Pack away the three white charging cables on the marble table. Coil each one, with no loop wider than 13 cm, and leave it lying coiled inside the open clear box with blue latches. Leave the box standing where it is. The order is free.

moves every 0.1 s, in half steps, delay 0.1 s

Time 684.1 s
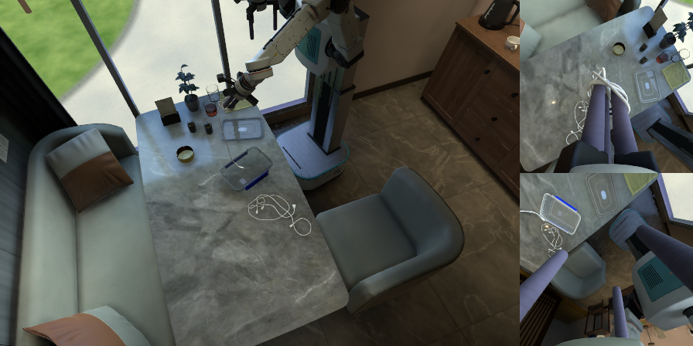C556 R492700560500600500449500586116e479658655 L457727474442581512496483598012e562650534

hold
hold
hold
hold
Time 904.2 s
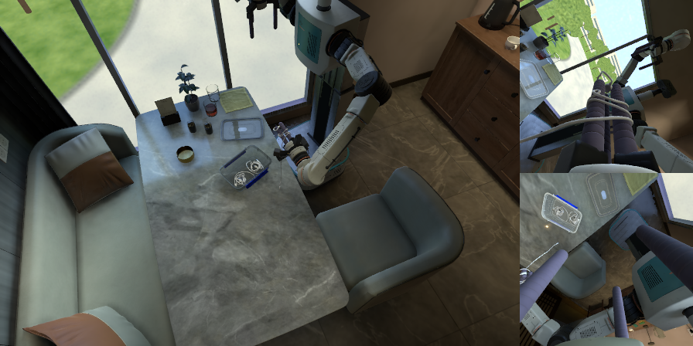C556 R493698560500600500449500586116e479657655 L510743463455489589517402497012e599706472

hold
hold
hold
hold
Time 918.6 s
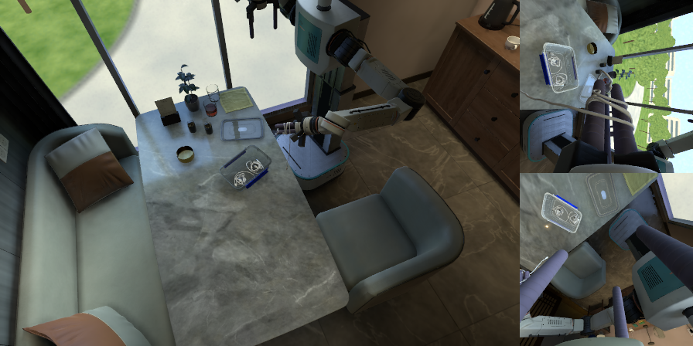C556 R493698560500600500449500586116e479657655 L508744457420551531455414525012e643737482

L498498484489460470500
L496498482492456473500
L496498482494452475500
L498498482497452476500
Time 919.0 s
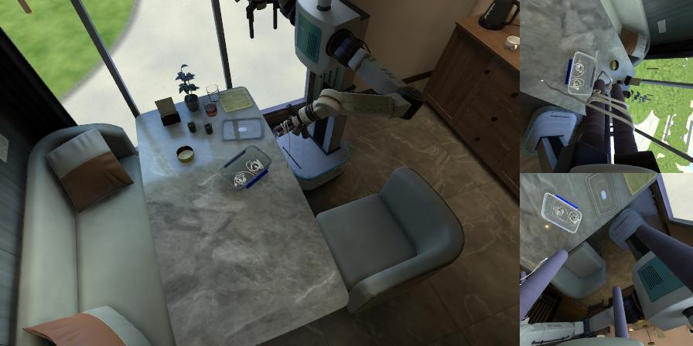C556 R493698560500600500449500586116e479657655 L507744453427569502432428512012e642734481

L498496482498452480500
L496494480500448484500
L496494480503446485500
L498496482503446485500
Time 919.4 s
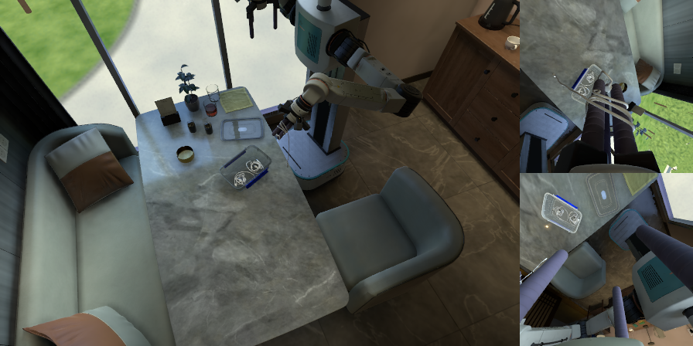C556 R493698560500600500449500586116e479657655 L506744448443578477423439484012e635727478

L500498484502444489500
L501500487502442491500e449466485
L500502492503442493500e446458488
L503506495503442493500e445442494
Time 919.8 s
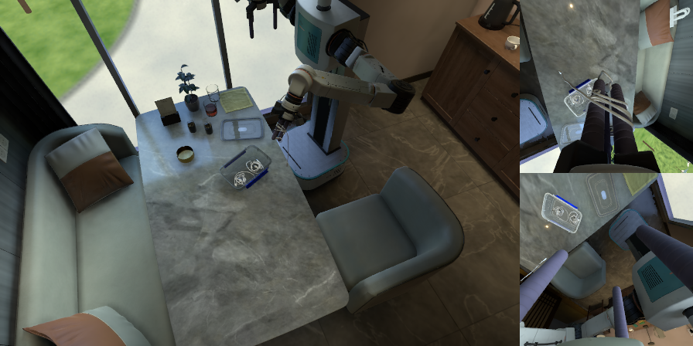C556 R493698560500600500449500586116e479657655 L506744444463583458432445451012e625719474

L507506503501442496500e449430501
L510510510501442496500e449418510
L515512513501440496500e445422512
L518514516502438498500e442430515
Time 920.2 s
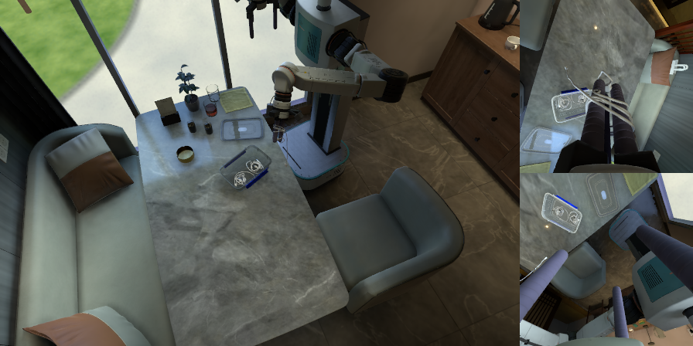C556 R493698560500600500449500586116e479657655 L507747444488584448458448426012e614704474

L517520523500438498500e438436516
L520522526497438497500e435440519
L524526532499436496500
L524528535499428496500
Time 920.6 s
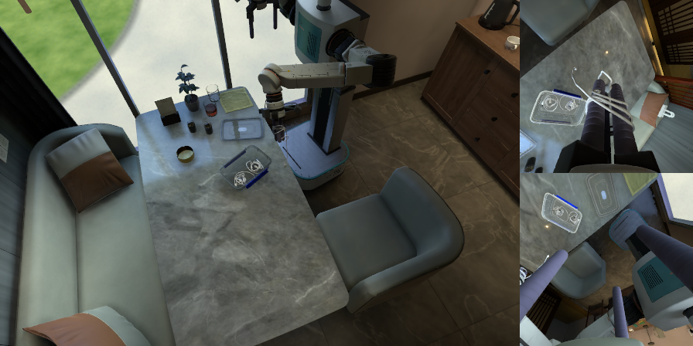C556 R493698560500600500449500586116e479657654 L512752448515584448496448415012e602690478

L526528541499422496500e413440540
L527530545499416496500e409452541
L525530548499412496500e407462544
L521526548501410494500e409474541
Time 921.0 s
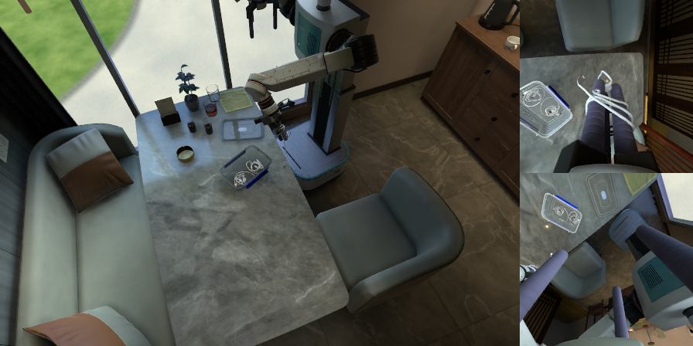C556 R492698560500600500449500586116e479657654 L517759456545582466544446428012e584677487

L513522550503408495500e418488535
L507516550503410497500e430496528
L503512549505412497500e447504518
L499510551505410497500e463508508
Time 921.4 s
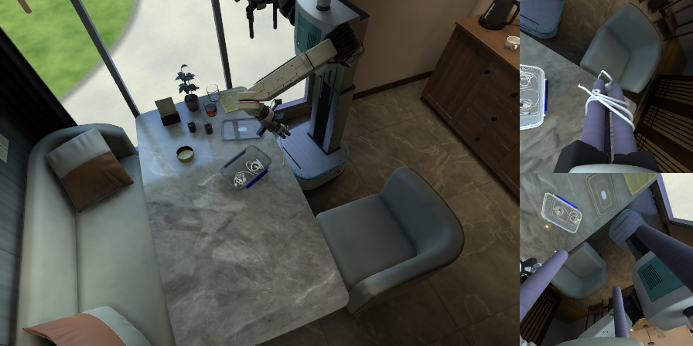C556 R492698560500600500449500586116e479657654 L519764466559580504578444472012e568672495

L496512556505406497500e482510500
L491510558506404499500e503506493
L484510555506406499500e522500489
L474510549502410502500e533494491
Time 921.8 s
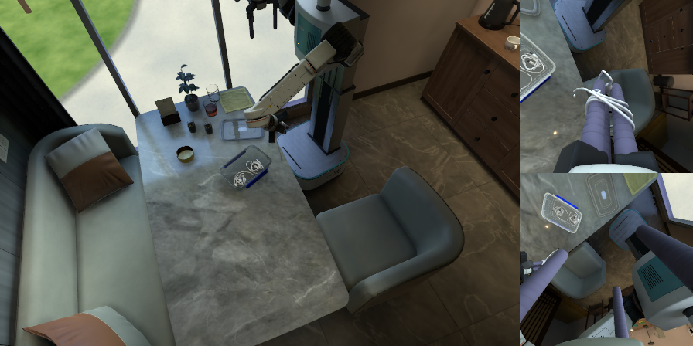C556 R492698560500600500449500586116e479657654 L518767478543578546577442528012e565672496

L462512539495416503500e533486501
L450512532491422504500e528480508
L441512528491426504500e522478514
L436512525491430504500e517476519
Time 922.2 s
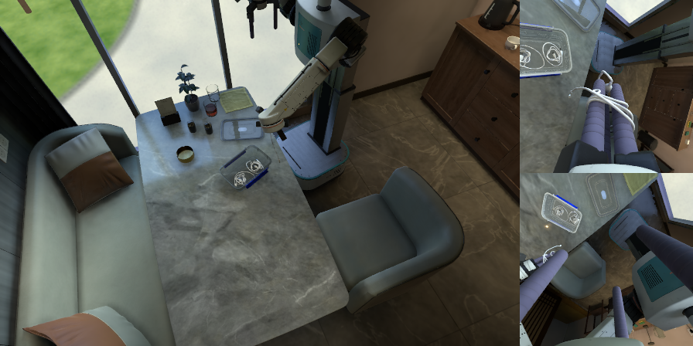C556 R493698560500600500449500586116e479657655 L508770485507580559546445570012e572668497

L435512523493430504500
L437512522493432504500
L439510522492434502500
L441510522494434499500
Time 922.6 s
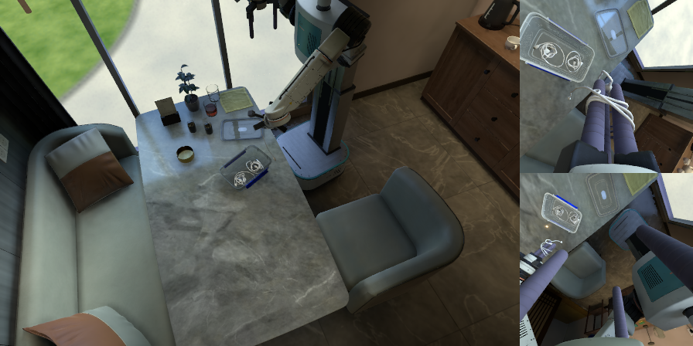C556 R493698559500600500449500586116e479657654 L494773489476583550504450586012e575662502

L442512523494434501500
L443510521497438503500
L451508519499446504500
L462506515499458506500
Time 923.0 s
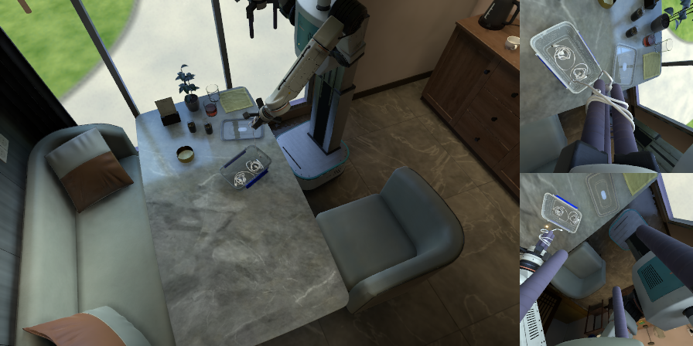C556 R492698560500600500449500586116e479657654 L481776493456584531462452579012e572656512

L476504510501474506500
L489500507501488504500
L497498505500496502500
hold
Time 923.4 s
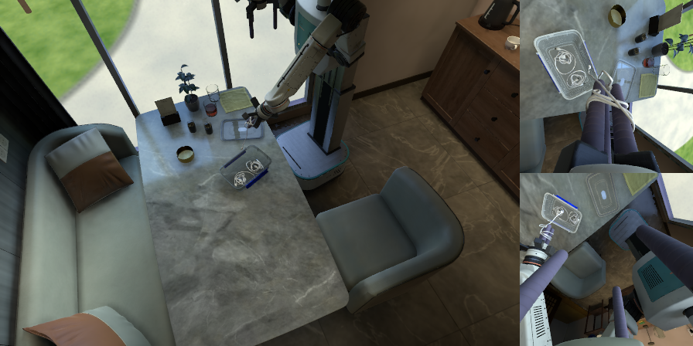C556 R493698560500600500449500586116e479657654 L476777494448583522450450571012e571655514

hold
hold
hold
hold
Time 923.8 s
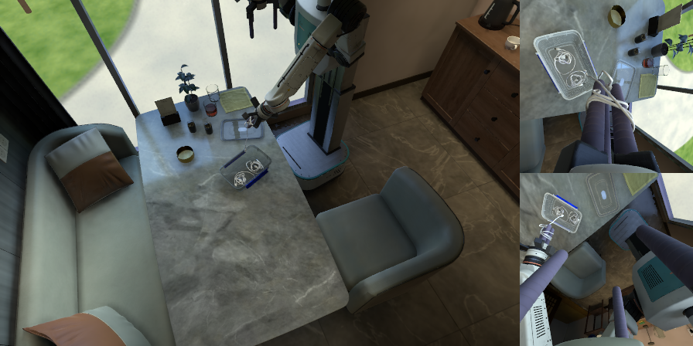C556 R493698560500600500449500586116e479657654 L476777494448583523450450571012e571655514

hold
hold
L501498504
hold
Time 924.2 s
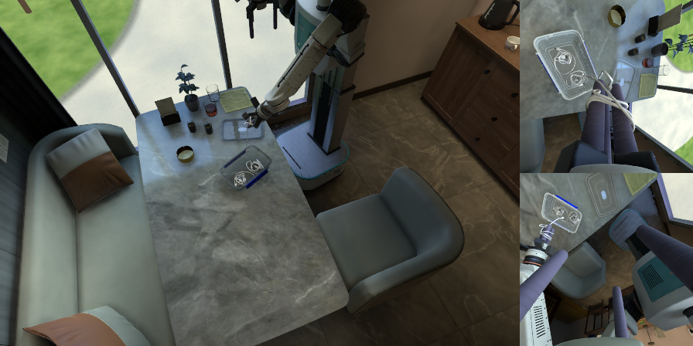C556 R493698560500600500449500586116e479657654 L476777494448583523450450571012e571655514

hold
hold
hold
hold
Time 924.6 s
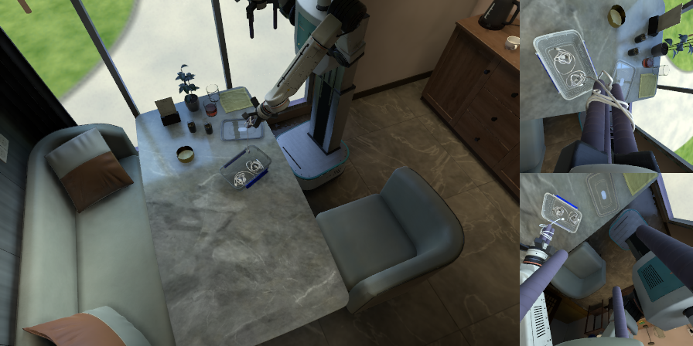C556 R493698560500600500449500586116e479657654 L476777495448583523450450571012e571655514

hold
hold
hold
hold
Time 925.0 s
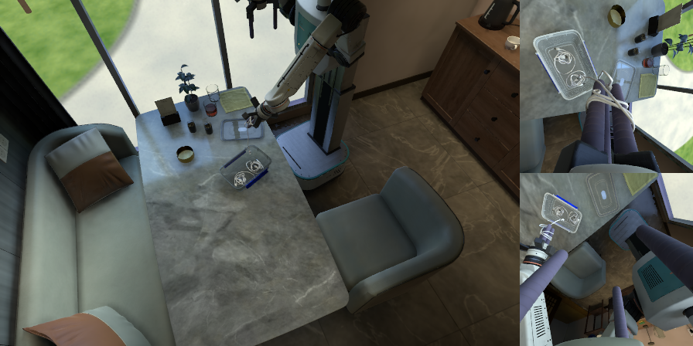C556 R493698560500600500449500586116e479657654 L476777495448583523450450571012e571655514

hold
hold
hold
hold
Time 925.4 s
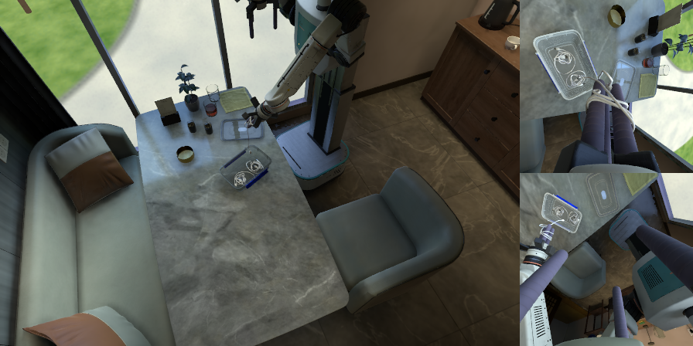C556 R493698560500600500449500586116e479657654 L476777495448583523450450571012e571655514

hold
hold
hold
L498522509
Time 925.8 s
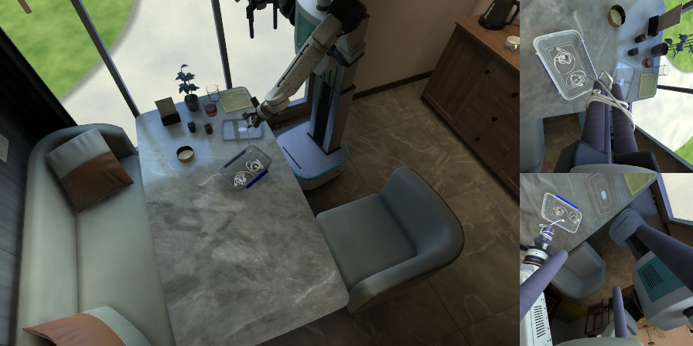C556 R493698560500600500449500586116e479657654 L476777495448583523450450571012e571655514

L492546512
L491558512
L491560512
L493562514
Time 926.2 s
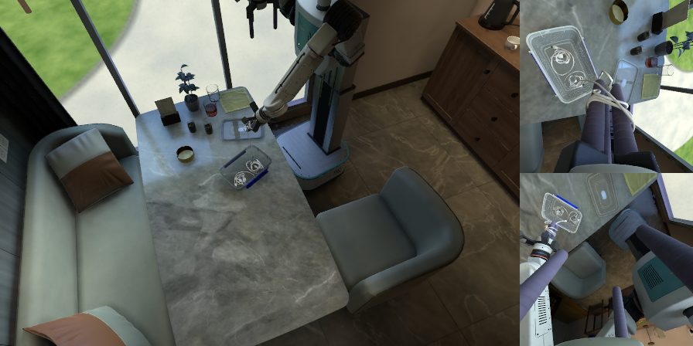C556 R492698560500600500449500586116e479657654 L474788497449583523450450571012e568660509

L493562516
L493562514
L493564514
L493566514
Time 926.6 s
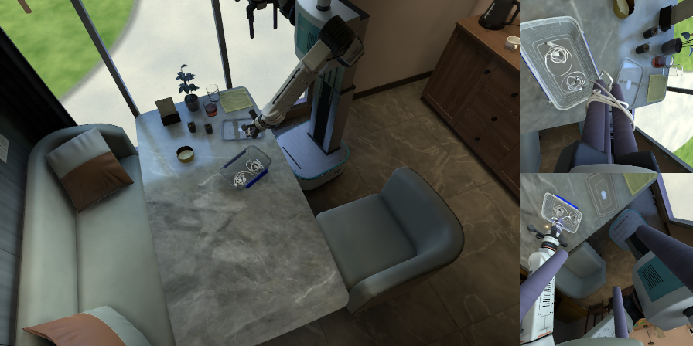C556 R493698560500600500449500586116e479657654 L472802499449583523450450571012e563669500

L493564514498504500500
L501546514498530500500e473546480
L514526515498558500500e464532496
L524516515499574496500e452526507
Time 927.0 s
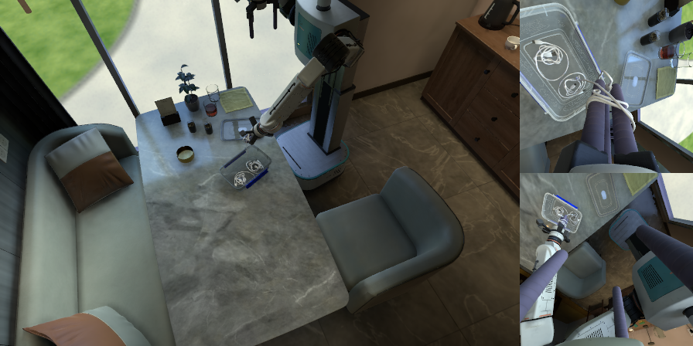C556 R492698559500600500449500586116e479657654 L472815502453583530463450578012e559680493

L528516514497580497500e448532508
L529518510495588497500e445542509
L530520505493596497500
L533522499491602498500
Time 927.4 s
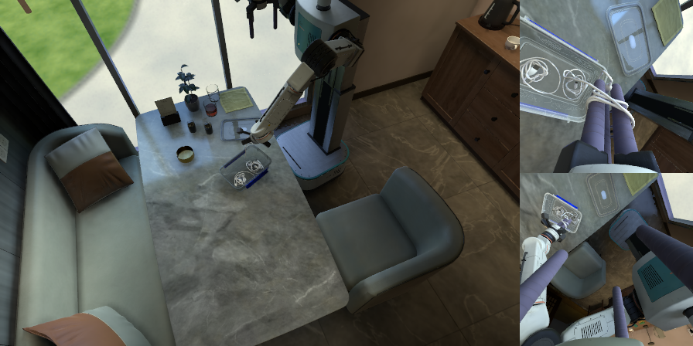C556 R493698560500600500449500586116e479657654 L478819504481585550517453587012e549687494

L531524493489602498500
L526524488488602501500
L523522484488602503500
L519522483489602507500
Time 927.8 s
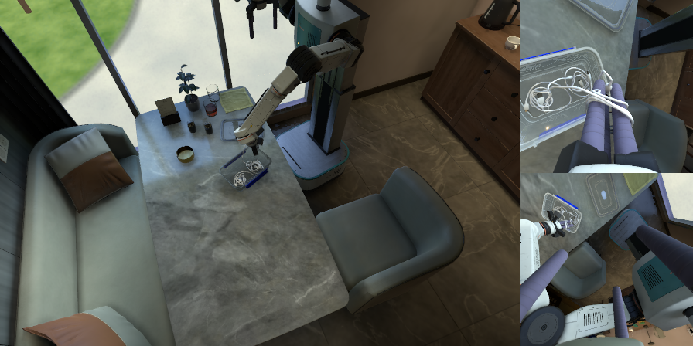C556 R492698559500600500449500586116e479657654 L484825501519589542575459552012e536696499

L514524480490602509500e466516530
L509524477491602512500e475508524
L503524479491604516500e486496520
L499522480494602518500e496492509
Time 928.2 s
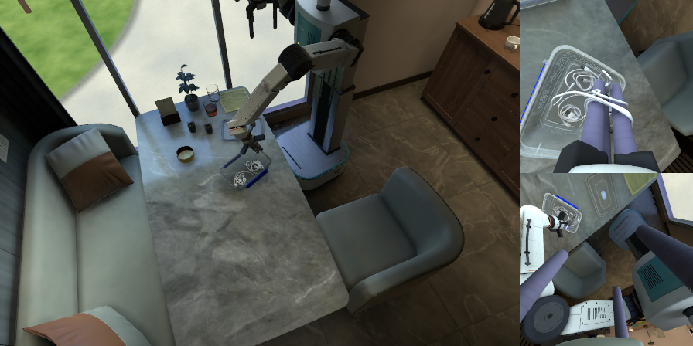C556 R492698560500600500449500586116e479657654 L486831496535593513593467484012e529698506

L498522482498602519500e506492499
L494522481502604518500e513496487
L490524484505604515500e520506473
L489524486509602514500
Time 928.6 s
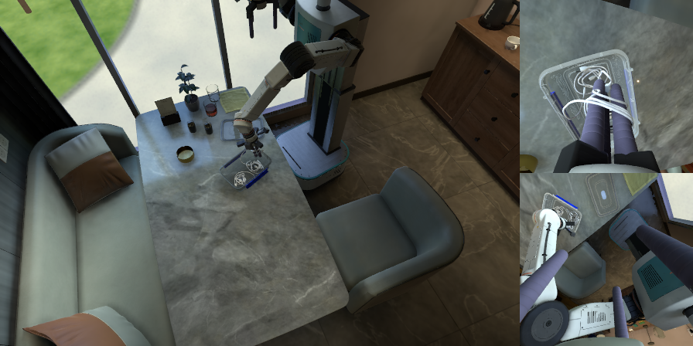C556 R492698560500600500449500586116e479657654 L485836492522597489557478421012e530696506

L488524491511598512500
L487520495508596508500e534526453
L487518499507592505500
L487518499509586504500
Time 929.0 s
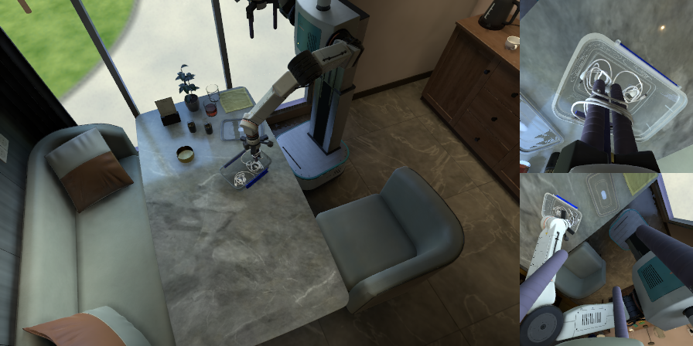C556 R492698560500600500449500586116e479657654 L482842490505599486488487402012e537699496

L488518503509582502500
L491518506506580501500e532548460
L492516508504578499500e534556459
L494516508504576499500e529554467
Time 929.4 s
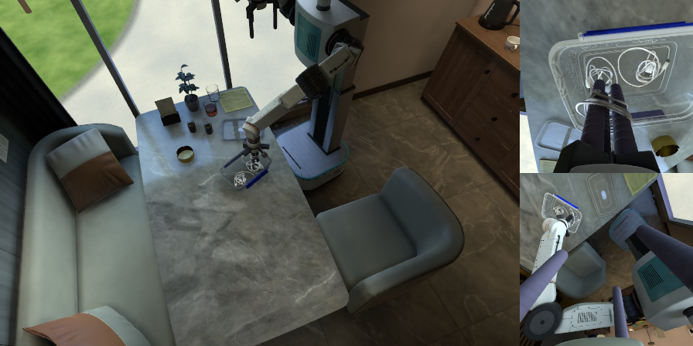C556 R492698560500600500449500586116e479657654 L479846490498600492432493427012e544707487

L496516509506574499500
L498516511505574497500
L499516513503576497500
L499516513502576498500e508540490
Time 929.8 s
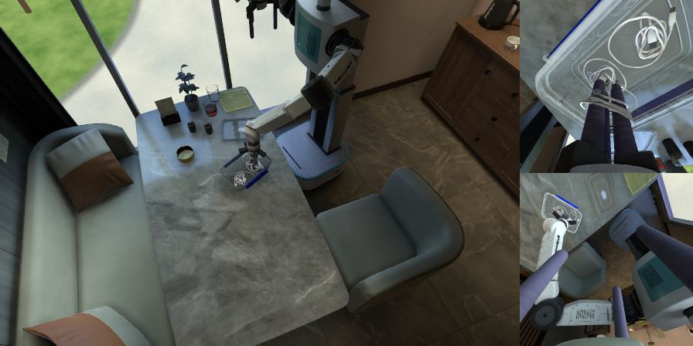C556 R493698560500600500449500586116e479657654 L478850492497600497403496476012e550717482

L500516510502578498500e512542489
L504514507502578498500e506538492
L504514507502580498500e503536495
L504514507500582498500e500532498
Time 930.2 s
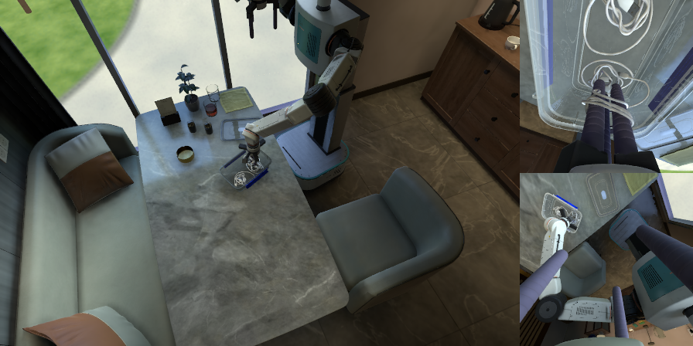C556 R493698560500600500449500586116e479657654 L478854493498600500406498535012e552725479

L503514505498582498500e502532498
L503512505500582500500
L503510505500582500500e509532496
L501510504500584500500e524556490
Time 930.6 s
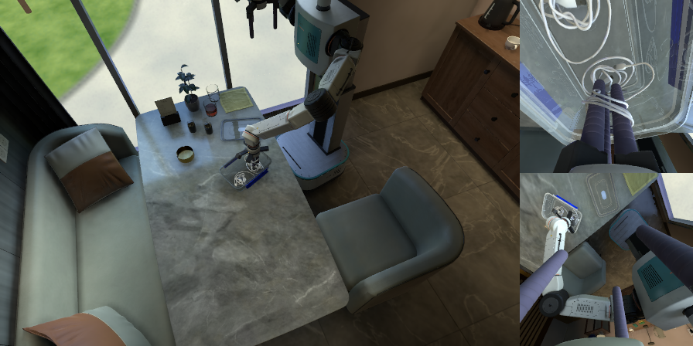C556 R492698560500600500449500586116e479657654 L479858494500600501445499584012e554731478

L503508503500584500500e538574487
L504508501498584502500e539576491
L502506500498572502500e522554499
L500506502500556500500
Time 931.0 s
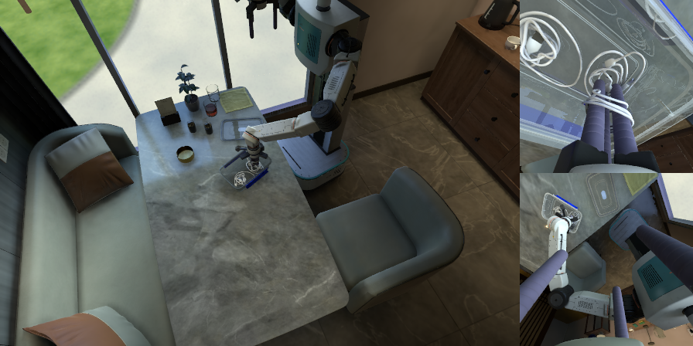C556 R493698559500600500449500586116e479657654 L479860494500600501506499600012e561744476

L498502502500534500500
hold
hold
R503498503
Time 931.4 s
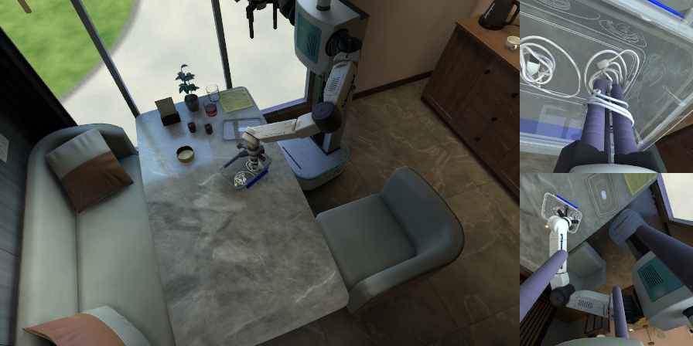C556 R492698560500600500449500586116e479657654 L479861494500600501526499596012e562747476

hold
hold
hold
hold
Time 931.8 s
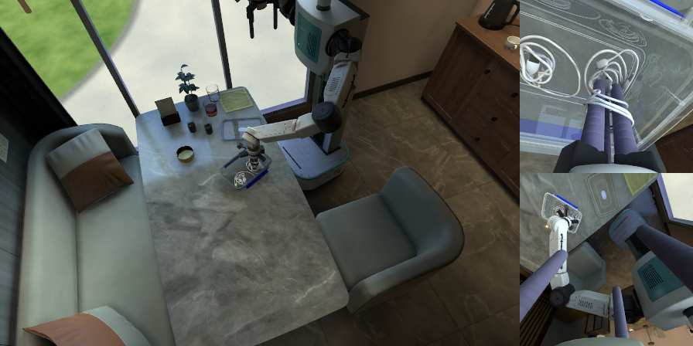C556 R493698560500600500449500586116e479657654 L479861494500600501526499597012e562747476

hold
hold
hold
hold
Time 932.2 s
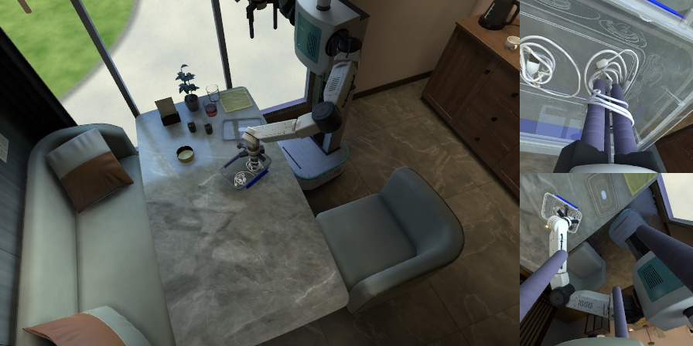C556 R493698560500600500449500586116e479657654 L479861494500600501526499597012e562747476

hold
hold
hold
hold
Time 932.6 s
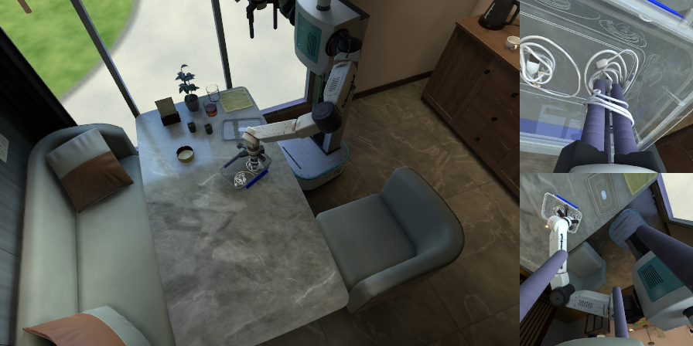C556 R493698560500600500449500586116e479657654 L479861494500600501526499597012e562747476

L503498503500500500510
L503498503500500500508
hold
L500496502
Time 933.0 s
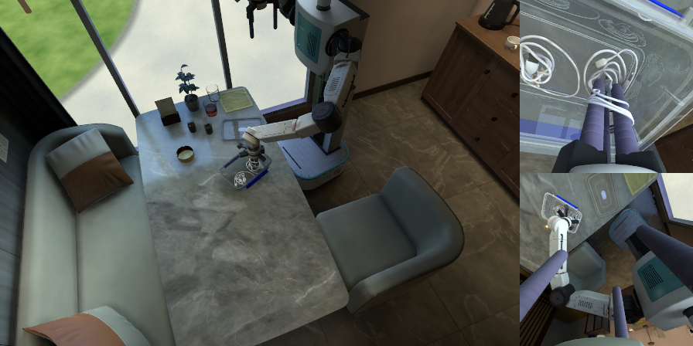C556 R493698560500600500449500586116e479657654 L479861494500600501526499597015e562747476

hold
hold
hold
hold
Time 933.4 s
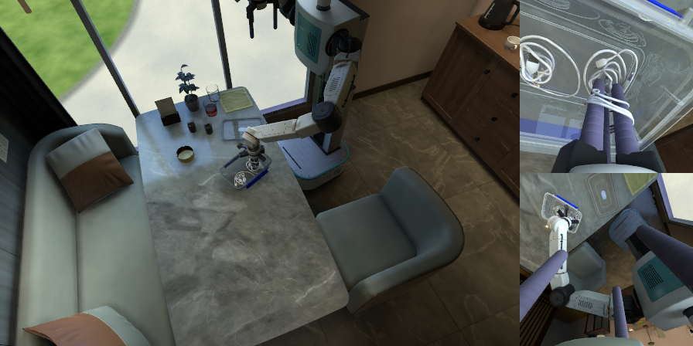C556 R493698560500600500449500586116e479657654 L479861494500600501526499597015e562747476

hold
L500498502
hold
hold
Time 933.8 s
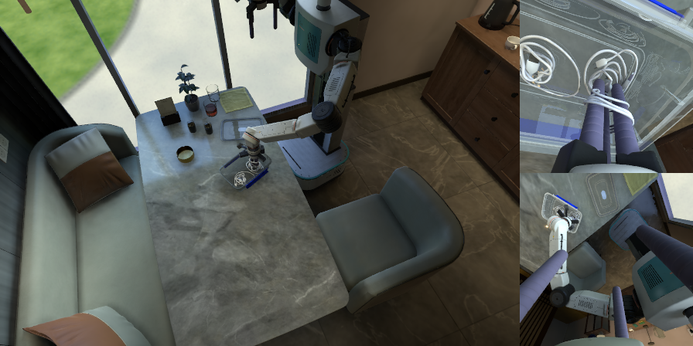C556 R493698560500600500449500586116e479657654 L479861494500600501526499597015e562747476

hold
hold
hold
hold
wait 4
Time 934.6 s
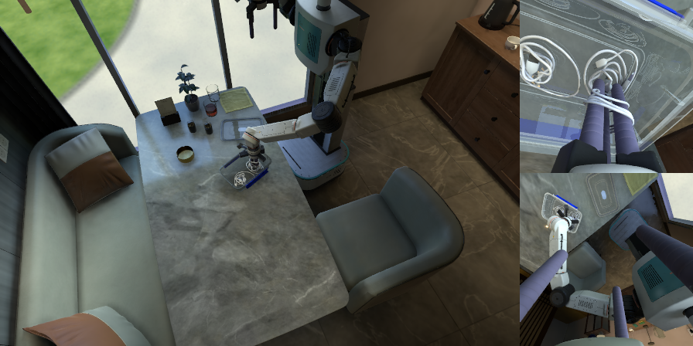C556 R493698560500600500449500586116e479657654 L479861494500600501526499597015e562747476

hold
hold
hold
hold
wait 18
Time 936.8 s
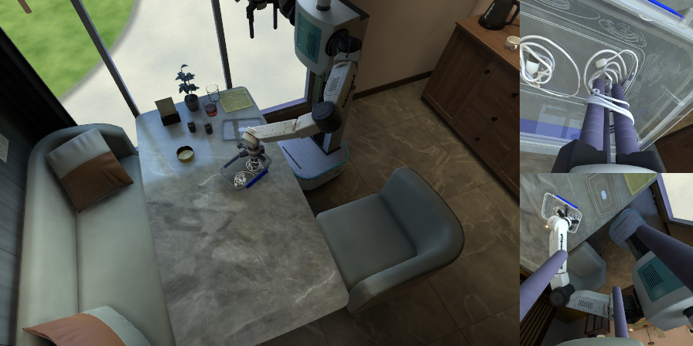C556 R493698560500600500449500586116e479657654 L479861494500600501526499597015e562747476

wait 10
L500496502
L500494502
hold
hold
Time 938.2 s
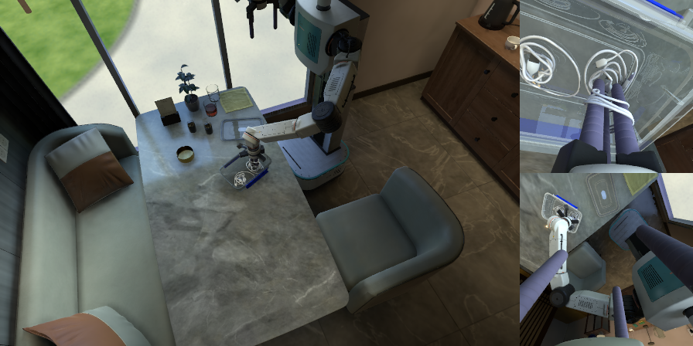C556 R493698560500600500449500586116e479657654 L479860494500600501526499597015e562747476

L500496502
hold
hold
L500496500
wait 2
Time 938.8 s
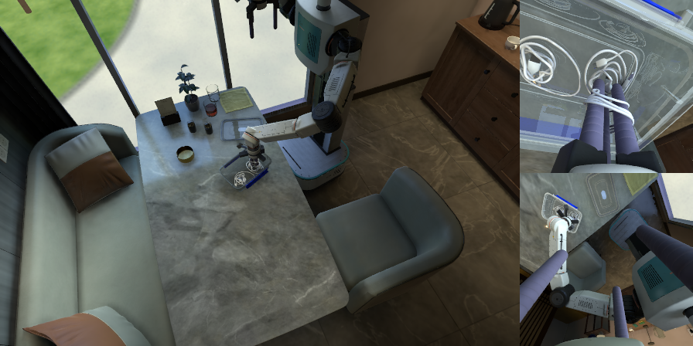C556 R493698560500600500449500586116e479657654 L479860494500600501526499597015e562746476

L502494502498500500495
L503490503
L501488504500500500494
L500488502
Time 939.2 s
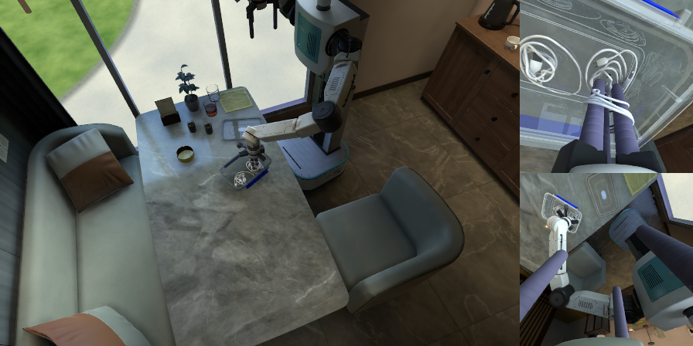C556 R493698560500600500449500586116e479657654 L479859494500600500526500597014e563746476

L500492502500500500505
hold
hold
hold
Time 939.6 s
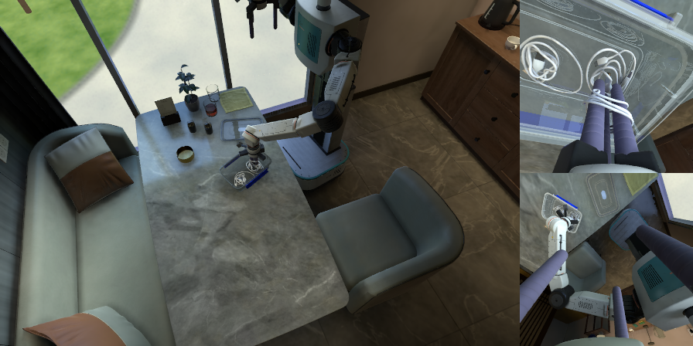C556 R493698560500600500449500586116e479657654 L479858494500600501526500597013e563745475

hold
hold
hold
hold
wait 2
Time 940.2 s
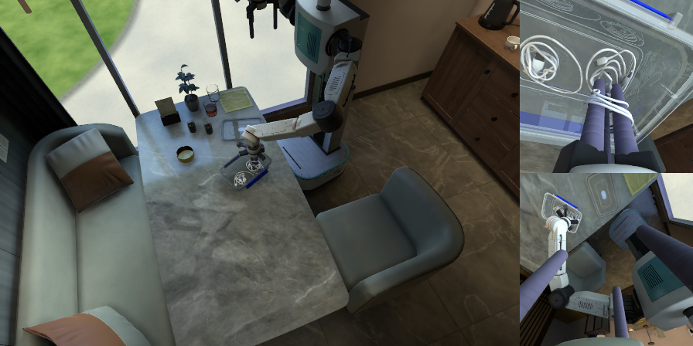C556 R493698560500600500449500586116e479657654 L479858494500600501526499597013e563745475

L492500512498500498510
L484502522495500495503e469514515
L480502527495500495500e457514520
L478502528495500495500
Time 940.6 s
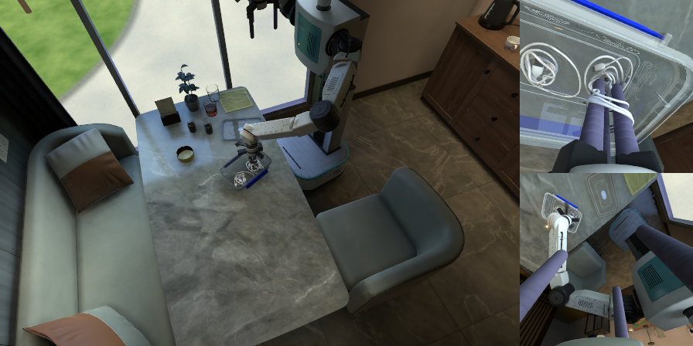C556 R493698560500600500449500586116e479657654 L477859497502600499526501597014e560746477

L477500524495500497500
L482500520495500497500
L487498517
L489498515
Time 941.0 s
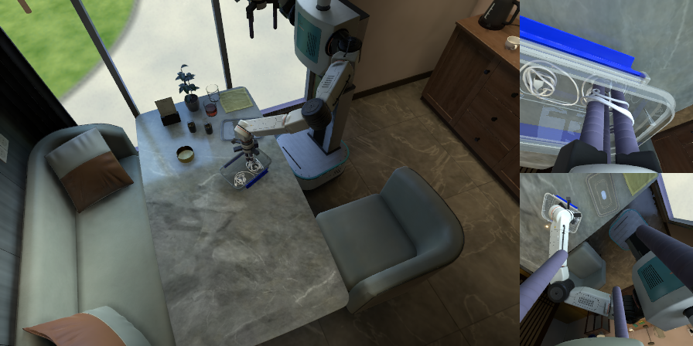C556 R492698560500600500449500586116e479657654 L472859502505600495526503596014e552746481

L491496514
L492492512
L495486507
L499484504
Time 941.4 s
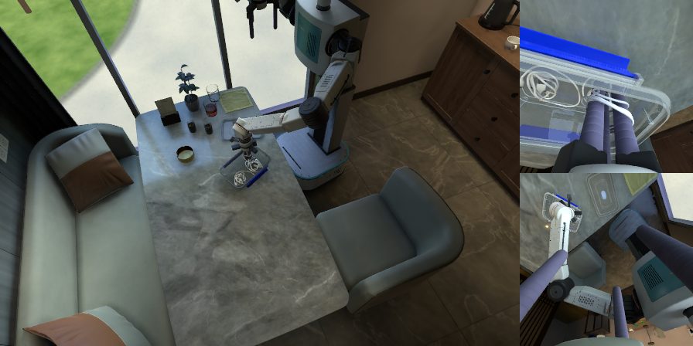C556 R493698560500600500449500586116e479657654 L470859504505600495526503596014e549746482

L501488504
hold
hold
hold
L507500494500500502510
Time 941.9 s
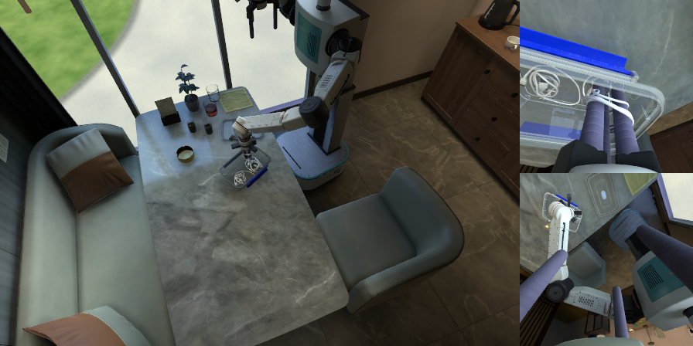C556 R493698560500600500449500586116e479657654 L470857504505600495526503596014e549745482

L512500489502500502500e519510492
L515500486502500502500
L518502488503500503500
L517502486503500503500
